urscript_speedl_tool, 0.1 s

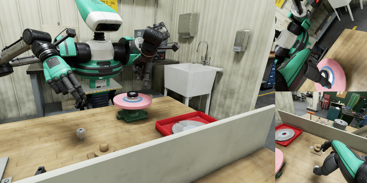R -191 185 510, 38 91 19, 46 -1 -89, 68, tips 15 5 125, 23 88 126, 6 88 125, -10 40 66, -22 39 59. L 28 198 725, -13 99 -4, 19 -1 -98, 96, tips 15 12 123, 24 -106 124, 6 -106 125, -10 -40 64, -21 -39 59. Base. Camera 365, 1 33 95, 100 -2 0

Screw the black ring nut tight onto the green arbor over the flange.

speedl(in_tool([0.000, 0.000, 0.000, 0.00, 0.00, 0.00]), a=5) # right
rq_move(75) # right
set_thumb([0.000, 0.000, 0.000]) # right
set_index([0.000, 0.000, 0.000]) # right
set_middle([0.000, 0.000, 0.000]) # right
set_ring([0.000, 0.000, 0.000]) # right
set_little([0.000, 0.000, 0.000]) # right
speedl(in_tool([0.107, -0.031, -0.062, -0.04, -0.29, -0.58]), a=5) # left
rq_move(0) # left
set_thumb([0.000, 0.000, 0.000]) # left
set_index([0.000, 0.000, 0.000]) # left
set_middle([0.000, 0.000, 0.000]) # left
set_ring([0.000, 0.000, 0.013]) # left
set_little([0.000, 0.000, 0.000]) # left
set_base([0.000, 0.000, 0.00])
